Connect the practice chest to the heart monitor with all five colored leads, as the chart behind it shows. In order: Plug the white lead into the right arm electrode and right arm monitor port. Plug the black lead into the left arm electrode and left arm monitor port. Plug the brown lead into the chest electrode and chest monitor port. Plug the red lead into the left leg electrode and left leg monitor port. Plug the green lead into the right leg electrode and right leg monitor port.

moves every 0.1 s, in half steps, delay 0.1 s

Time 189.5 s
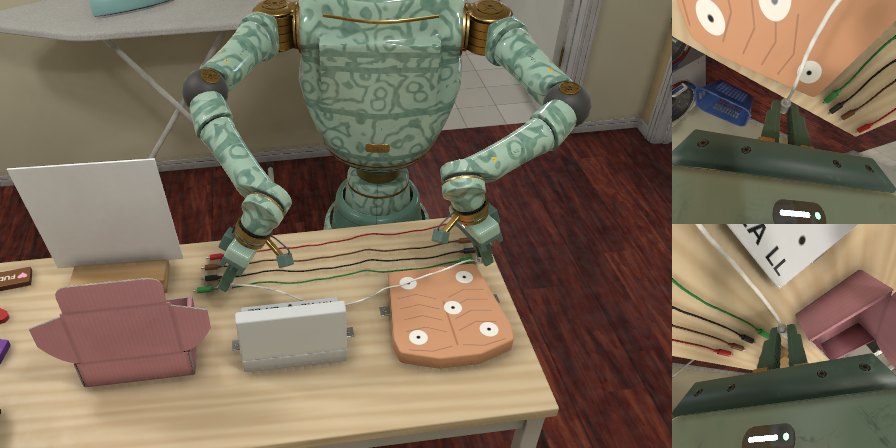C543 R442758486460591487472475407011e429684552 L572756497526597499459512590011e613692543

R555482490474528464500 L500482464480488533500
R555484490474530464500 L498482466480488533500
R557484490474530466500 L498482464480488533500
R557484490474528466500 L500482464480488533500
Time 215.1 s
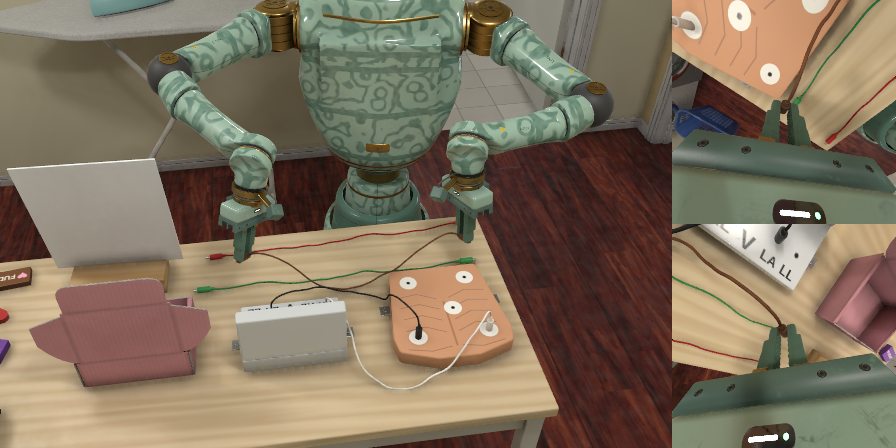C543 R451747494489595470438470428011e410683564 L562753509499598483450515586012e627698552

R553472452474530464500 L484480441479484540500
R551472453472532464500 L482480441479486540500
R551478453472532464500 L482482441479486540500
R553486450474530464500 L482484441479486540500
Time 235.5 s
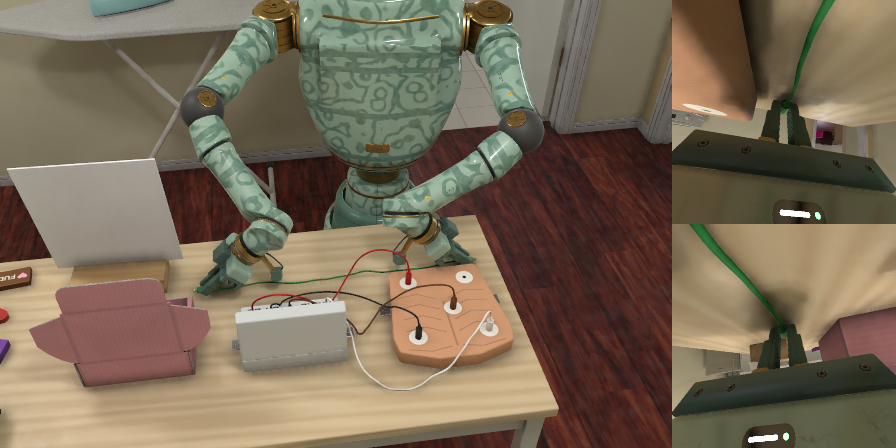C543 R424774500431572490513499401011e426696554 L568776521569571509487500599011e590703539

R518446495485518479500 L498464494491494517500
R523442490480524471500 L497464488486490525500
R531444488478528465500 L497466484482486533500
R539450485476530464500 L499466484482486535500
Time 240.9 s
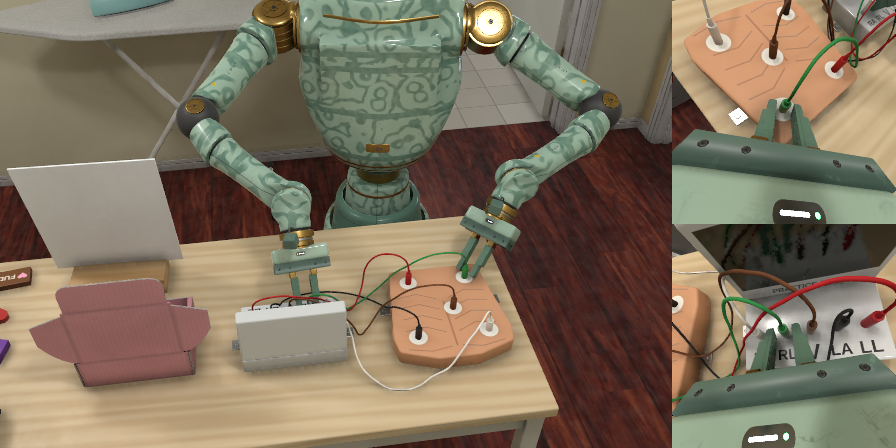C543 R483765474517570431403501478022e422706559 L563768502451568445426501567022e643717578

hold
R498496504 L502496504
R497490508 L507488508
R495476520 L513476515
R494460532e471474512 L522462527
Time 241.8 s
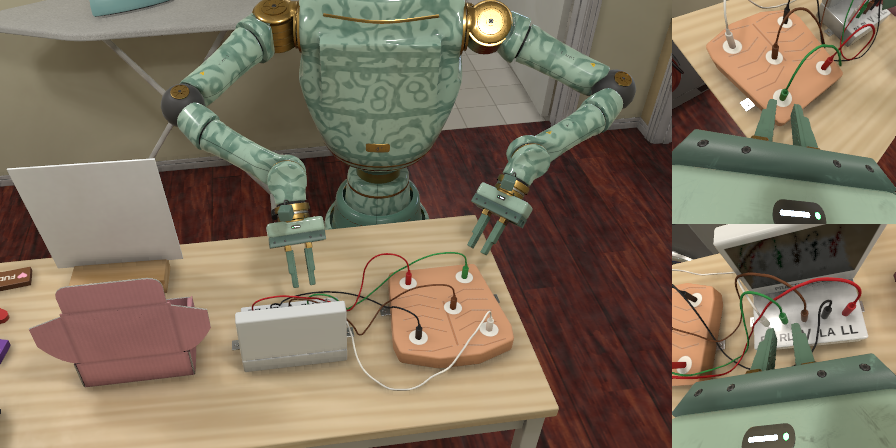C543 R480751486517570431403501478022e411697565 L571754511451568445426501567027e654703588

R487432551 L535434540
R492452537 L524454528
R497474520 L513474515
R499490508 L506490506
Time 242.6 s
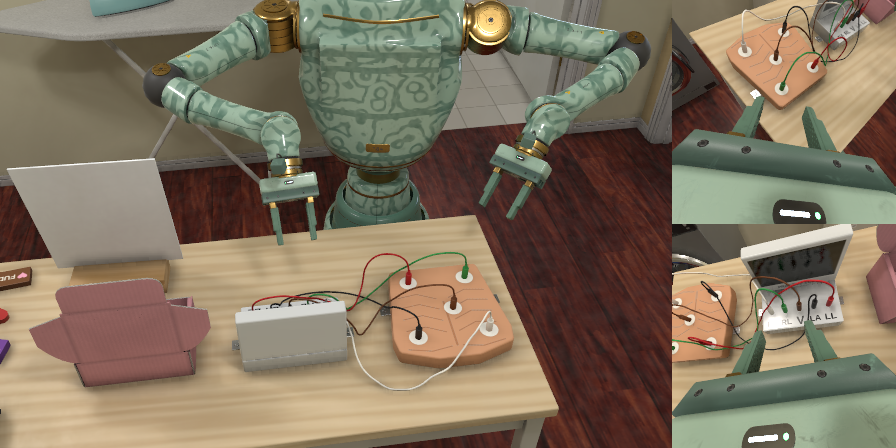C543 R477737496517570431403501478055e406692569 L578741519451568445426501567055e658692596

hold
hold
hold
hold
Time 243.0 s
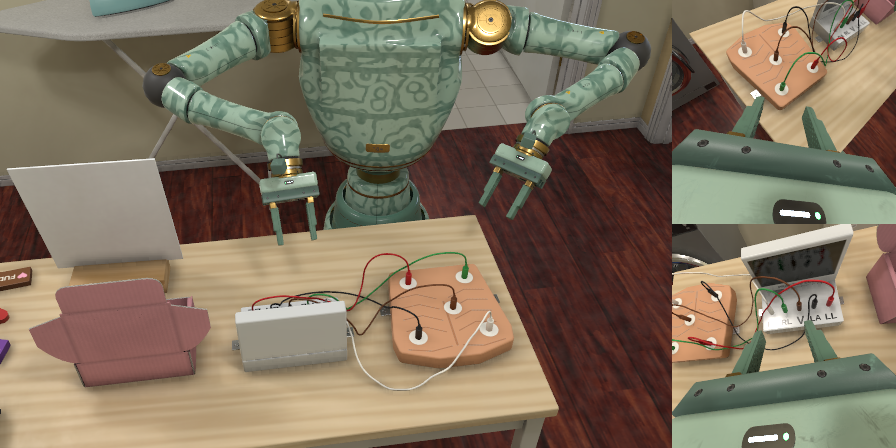C543 R477737496517570431403501478055e406692569 L578741518451568445426501567055e658692596

hold
hold
hold
hold
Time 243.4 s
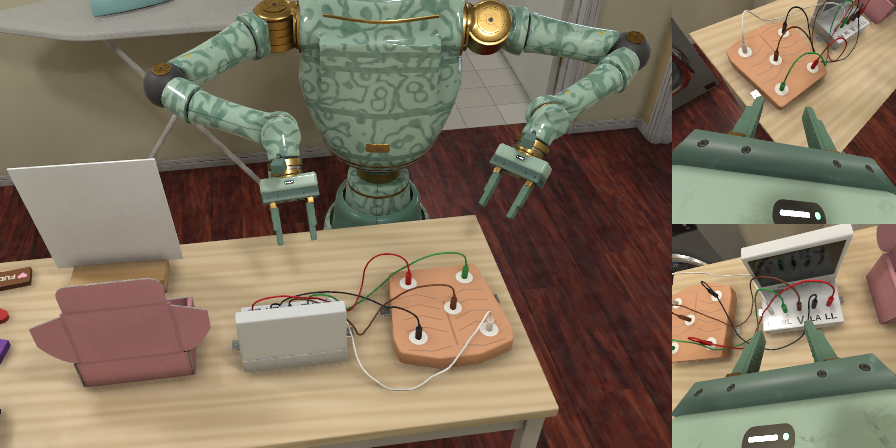C543 R477737496517570431403501478055e406692569 L578741518451568445426501567055e658692596

done
